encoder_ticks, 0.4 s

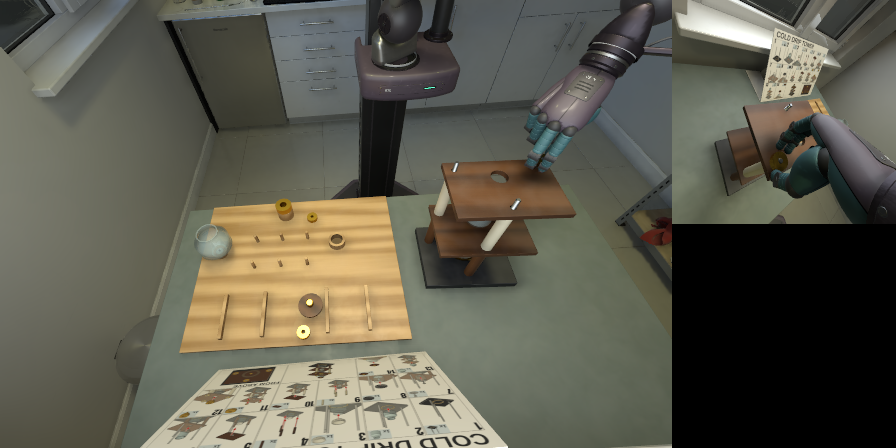R joints -32 30 -3 81 -38 67 96, 578 172 283, -1 0 -100, 62 -78 -1, 29, tips 13 25 124, 23 68 125, 6 70 126, -10 42 57, -22 41 51. Torso joints 762. Base. Camera 957 -191 662, -58 -2 -82, 5 100 -5
1687,2391,2016,2975,1614,2812,3137,29,13,25,124,23,68,125,6,70,126,-10,42,57,-22,41,51,762,0,0,2048

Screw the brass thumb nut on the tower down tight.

1909,2274,2172,3148,1696,2412,2528,32,14,23,124,23,70,125,6,70,126,-10,42,64,-21,39,59,762,0,0,2048
